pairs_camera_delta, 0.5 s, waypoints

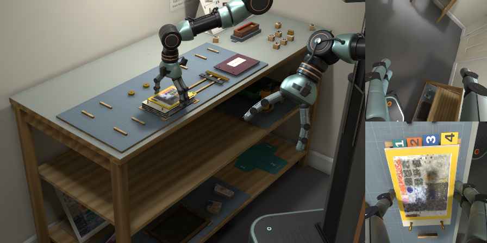R -44 -88 1961, 0 85 53, 77 34 -54, 108, tips 0 -66 145, 12 59 147, -12 59 146. L 228 22 1336, -50 86 7, -86 -51 4, 126, tips 0 75 145, 12 -74 147, -12 -74 147. Base. Camera 1008, 1 -85 -53

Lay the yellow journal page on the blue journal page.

R: position x=+0 y=+0 z=+0 grip=+18 thumb thumb_x=+0 thumb_y=-9 thumb_z=+0 index index_x=+0 index_y=+12 index_z=+0 middle middle_x=+0 middle_y=+13 middle_z=+0 | L: position x=+0 y=+0 z=+0 rotation rx=-0.1 ry=+0.0 rz=+0.0 | base forward=+0 left=+0 turn_left=+0.0
